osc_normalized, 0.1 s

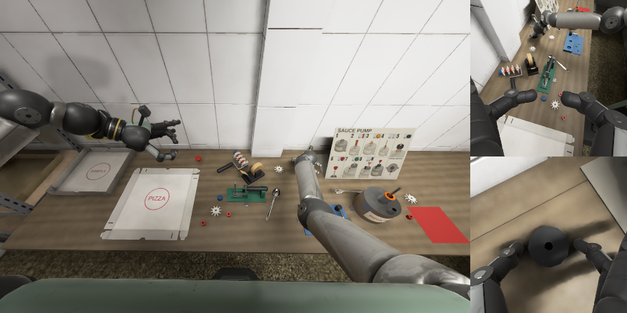R 741 -408 879, 50 -26 -83, -43 -90 3, 70, tips 0 -45 145, 23 101 131, 0 43 147, -23 101 130. L 483 192 1288, 18 -79 -58, -98 -22 0, 29, tips 0 25 129, 23 -101 130, 0 -22 131, -23 -103 129. Base. Camera 133 2 1651, 65 1 -76, 1 -100 0

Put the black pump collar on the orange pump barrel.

[0.000, 0.000, 0.000, 0.000, 0.000, 0.000, -0.08, 0.000, 0.000, 0.000, 0.000, 0.000, 0.000, 0.000, -0.015, 0.000, 0.000, 0.000, 0.000, 0.000, 0.000, 0.000, 0.000, 0.000, 0.000, 0.53, 0.000, 0.000, 0.000, 0.000, 0.000, 0.000, 0.000, 0.000, 0.000, 0.000, 0.000, 0.000, 0.000, 0.000, 0.000]
